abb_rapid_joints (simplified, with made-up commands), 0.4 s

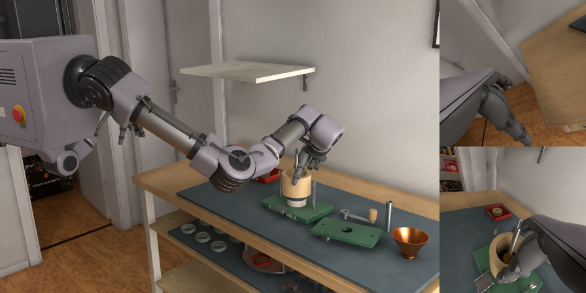R joints 23 46 79 79 -79 -18, 531 -464 134, -12 38 -92, 94 33 2, 83, tips 15 -1 126, 25 97 126, 5 98 126, -12 43 55, -28 40 51. L joints 21 2 108 2 -92 1, 555 281 150, 0 0 -100, -100 0 0, 96, tips 15 12 123, 26 -105 124, 5 -106 125, -16 -106 122, -40 -102 103. Torso joints 524. Base. Camera -636 -1012 641, 77 55 -30, 57 -82 -5
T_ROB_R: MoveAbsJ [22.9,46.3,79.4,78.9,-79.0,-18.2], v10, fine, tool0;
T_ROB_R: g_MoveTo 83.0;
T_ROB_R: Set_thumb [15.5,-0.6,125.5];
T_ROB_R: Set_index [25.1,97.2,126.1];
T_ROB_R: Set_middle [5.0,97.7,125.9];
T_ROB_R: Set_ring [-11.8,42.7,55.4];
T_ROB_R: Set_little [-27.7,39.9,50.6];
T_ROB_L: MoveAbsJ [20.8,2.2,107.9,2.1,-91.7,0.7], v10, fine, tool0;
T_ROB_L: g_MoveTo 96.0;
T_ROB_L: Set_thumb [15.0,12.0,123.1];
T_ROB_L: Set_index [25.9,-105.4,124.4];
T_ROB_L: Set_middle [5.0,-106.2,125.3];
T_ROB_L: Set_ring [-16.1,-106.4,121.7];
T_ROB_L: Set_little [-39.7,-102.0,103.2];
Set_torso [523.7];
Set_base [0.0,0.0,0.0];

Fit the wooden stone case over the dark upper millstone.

T_ROB_R: MoveAbsJ [23.1,45.9,78.8,78.6,-79.0,-18.7], v10, fine, tool0;
T_ROB_R: g_MoveTo 68.1;
T_ROB_R: Set_thumb [16.9,16.4,126.6];
T_ROB_R: Set_index [24.2,88.1,127.5];
T_ROB_R: Set_middle [5.0,90.7,126.0];
T_ROB_R: Set_ring [-11.5,41.9,56.0];
T_ROB_R: Set_little [-27.5,39.9,50.6];
Set_base [-0.1,-0.1,0.0];
